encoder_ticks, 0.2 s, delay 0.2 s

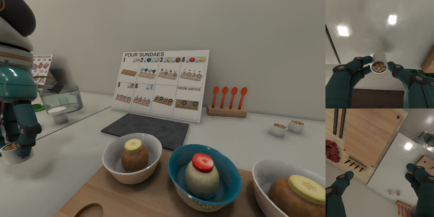R joints 62 135 -38 114 -62 89 70, 271 -503 346, 20 -17 -97, -47 85 -25, 112, tips 0 -65 145, 12 64 147, -12 63 147. L joints 86 96 -93 126 -76 78 -46, 273 354 70, -26 -1 -97, 1 -100 1, 29, tips 0 23 145, 12 -23 147, -12 -22 146. Torso joints 486. Base. Head 19 22. Camera 196 31 221, 88 31 -37, 33 -94 0
2754,3583,1616,3344,1344,3064,2848,112,0,-65,145,12,64,147,-12,63,147,3026,3145,989,3484,1181,2932,1519,29,0,23,145,12,-23,147,-12,-22,146,486,0,0,2048,2267,2298

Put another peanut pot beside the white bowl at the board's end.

2755,3584,1616,3344,1345,3064,2847,113,0,-65,145,12,64,147,-12,64,147,3082,3018,999,3561,1188,2922,1726,14,0,15,143,12,-18,145,-12,-17,145,486,0,0,2048,2266,2298
